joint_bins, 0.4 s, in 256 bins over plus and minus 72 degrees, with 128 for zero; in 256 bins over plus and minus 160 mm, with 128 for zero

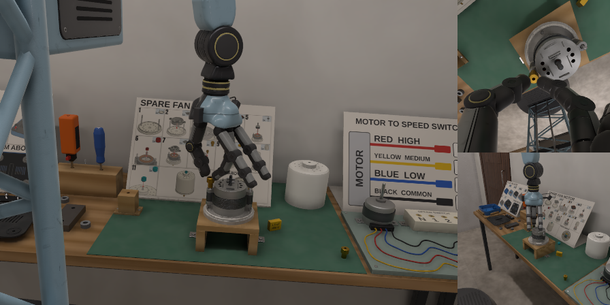R joints 13 56 -9 117 -138 -11 -120, 561 -185 958, -1 0 -100, -49 -87 0, 9, tips 0 -17 176, 30 125 157, 0 15 178, -30 125 157. Torso joints 796. Base. Camera -286 -278 1285, 95 6 -32, 9 -99 6

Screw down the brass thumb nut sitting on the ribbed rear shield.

128 130 128 127 132 128 132 5 128 131 127 128 128 129 128 124 126 128 128 128 128 128 128 128
